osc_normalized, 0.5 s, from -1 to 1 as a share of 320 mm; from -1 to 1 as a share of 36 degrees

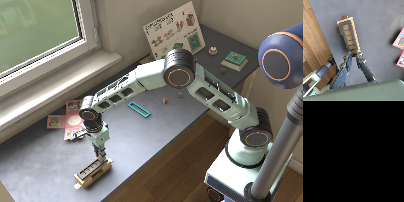R 506 313 94, 1 0 -100, 99 -10 1, 15. Base. Camera -90 722 1108, 44 -55 -71, -78 -62 0

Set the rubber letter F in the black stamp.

[-0.001, -0.001, -0.029, 0.000, 0.000, 0.000, 0.99, 0.000, 0.000, 0.000]
